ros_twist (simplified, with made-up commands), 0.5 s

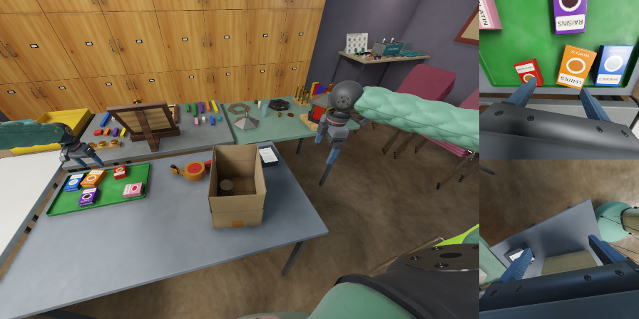R 541 -489 313, 0 0 -100, -96 27 0, 110. L 987 482 106, 5 -10 -99, 33 94 -8, 84. Base. Camera 142 -27 751, 69 -22 -68, -31 -95 0

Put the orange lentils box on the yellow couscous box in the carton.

right_twist: {linear: {x: 0.000, y: 0.000, z: 0.000}, angular: {x: 0.00, y: 0.00, z: 0.00}}
right_gripper: {position: 0.110}
left_twist: {linear: {x: 0.021, y: 0.043, z: -0.014}, angular: {x: 0.15, y: 0.08, z: 0.00}}
left_gripper: {position: 0.084}
cmd_vel: {linear: {x: 0.000, y: 0.000}, angular: {z: 0.000}}
